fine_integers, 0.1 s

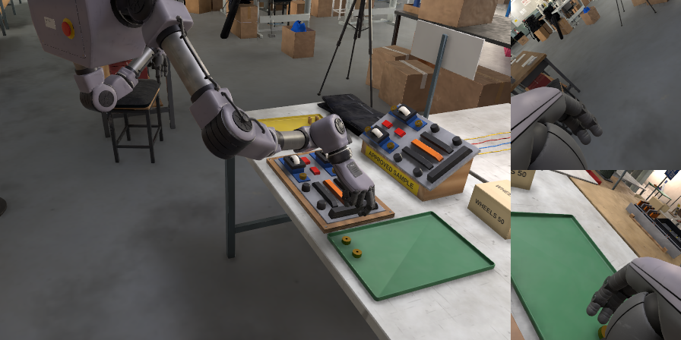R 308 -661 103, 0 1 -100, -8 -100 -1, 33, tips 15 23 124, 23 71 125, 5 71 125, -11 40 66, -27 38 59. L 441 301 217, 0 0 -100, -79 -61 1, 60, tips 15 -9 124, 24 -84 125, 5 -84 125, -11 -40 66, -27 -38 60. Base. Camera -609 -1061 773, 67 55 -50, 64 -76 2
30836,-66103,10261,-31326,1272,25,3279,1510,2296,12399,2260,7069,12535,500,7081,12501,-1130,3996,6596,-2704,3760,5939,44121,30127,21668,28119,-13904,-42,5989,1533,-938,12411,2387,-8407,12520,500,-8447,12489,-1128,-3980,6595,-2708,-3781,5964,0,0,0

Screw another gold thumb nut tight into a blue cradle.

26955,-69269,9561,-31229,2773,20,3268,1522,2306,12400,2224,7079,12532,500,7070,12501,-1133,3996,6606,-2730,3740,5883,44157,30137,21688,28140,-13909,-47,5971,1546,-912,12416,2405,-8388,12520,500,-8492,12482,-1145,-3962,6536,-2712,-3780,5973,-8,22,3
